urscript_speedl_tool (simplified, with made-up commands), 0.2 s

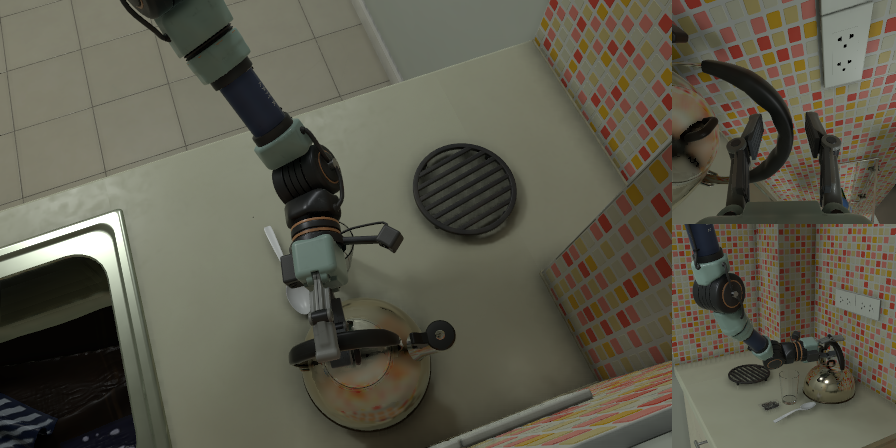R -33 630 108, 15 0 -99, -21 -98 -3, 48. Base. Camera 1680, -5 92 39, 100 5 0

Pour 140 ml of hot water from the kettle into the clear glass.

speedl(in_tool([-0.001, 0.000, 0.001, 0.00, 0.00, 0.00]), a=5)
rq_move(233)
set_base([0.000, 0.000, 0.00])
